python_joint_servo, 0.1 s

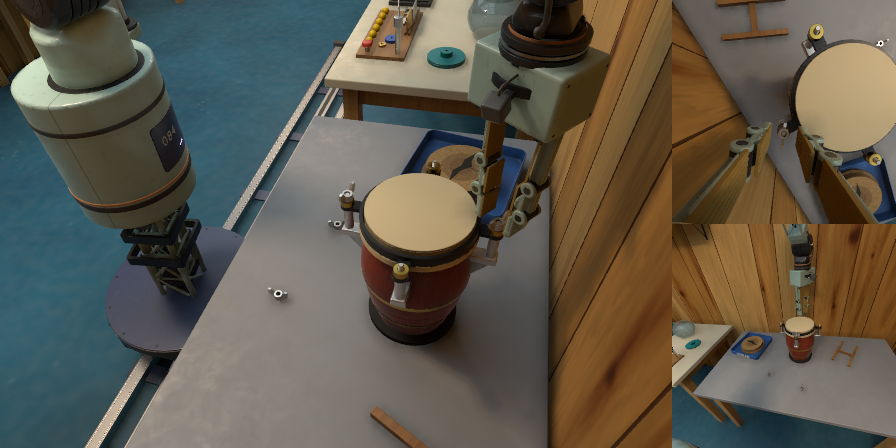R joints 24 45 89 0 47 -67, 816 -353 973, 0 0 -100, -68 74 0, 40. Torso joints 143. Base. Camera 678 -870 1470, -13 68 -72, 99 13 -7
arm.servo_j([0.421, 0.780, 1.548, -0.003, 0.814, -1.161])
arm.gripper.move(0.040)
torso.move(0.143)
base.move(0.000, 0.000, 0.000)

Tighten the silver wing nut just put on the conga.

arm.gripper.move(0.000)
